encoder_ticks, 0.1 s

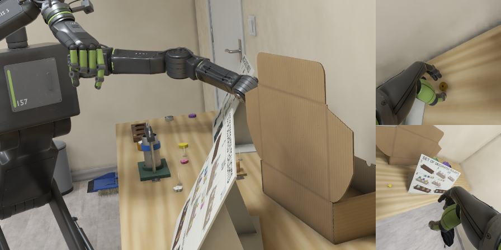R joints 108 18 -75 73 73 -91 39, 584 -58 350, -1 -11 -99, 97 22 -3, 39, tips 15 10 125, 15 83 125, 6 44 74, -10 41 66, -22 39 59. L joints 83 46 -99 47 58 -71 87, 603 549 35, 0 0 -100, -24 -97 0, 42, tips 14 -19 125, 24 -76 126, 7 -75 125, -10 -40 66, -22 -40 59. Torso joints 391. Base. Camera 1622 -567 525, -77 58 -25, 62 78 -10
3276,2249,1193,2876,2877,1010,2486,39,15,10,125,15,83,125,6,44,74,-10,41,66,-22,39,59,2997,2571,921,2580,2710,1241,3043,42,14,-19,125,24,-76,126,7,-75,125,-10,-40,66,-22,-40,59,391,0,0,2048

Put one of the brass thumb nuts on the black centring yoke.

3277,2250,1193,2877,2877,1009,2487,39,15,10,125,15,84,125,6,44,74,-10,41,66,-21,39,59,2991,2570,922,2578,2708,1247,3045,42,15,-19,125,24,-76,126,7,-75,125,-10,-40,66,-21,-40,59,391,0,0,2048
